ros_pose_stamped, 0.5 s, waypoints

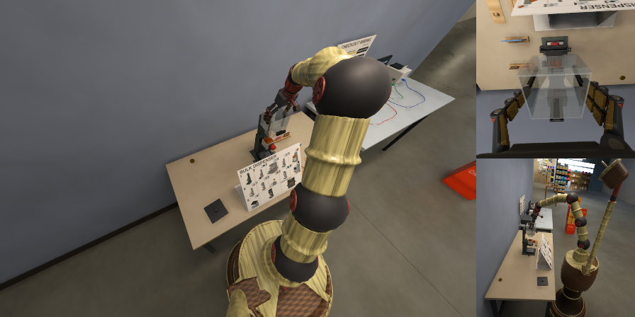R 656 -233 1132, 26 5 -96, -20 98 0, 109. Base. Camera 48 167 1718, 55 -17 -82, -29 -96 0
pose: {position: {x: 0.6563, y: -0.2329, z: 1.1319}, orientation: {x: -0.098, y: 0.986, z: 0.014, w: 0.132}}
gripper: {position: 0.1091}
base: {forward: 0.0000, left: 0.0000, turn_left: 0.000}

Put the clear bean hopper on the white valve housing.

pose: {position: {x: 0.6626, y: -0.2287, z: 1.1259}, orientation: {x: -0.099, y: 0.986, z: 0.009, w: 0.133}}
gripper: {position: 0.0998}
base: {forward: -0.0001, left: 0.0002, turn_left: 0.000}
